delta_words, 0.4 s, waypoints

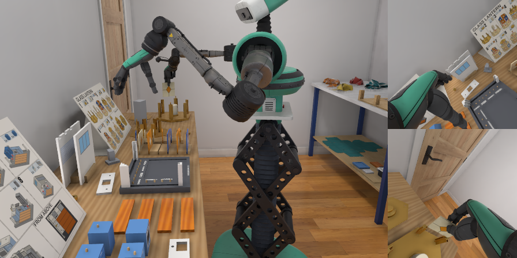R -170 307 1981, -4 100 6, -36 -7 93, 0, tips 15 39 124, 24 52 126, 6 53 125, -10 38 59, -22 41 52. L -190 177 1017, 1 100 -1, 100 -1 -9, 96, tips 15 12 123, 21 -106 124, 4 -106 125, -13 -107 122, -28 -104 102. Base. Camera 513, -1 30 96, 100 2 0

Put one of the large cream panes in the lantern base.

R left 2 down 9 away 1t502520492i497490496m499491495r500500500l500500500 L right 0 B500500500
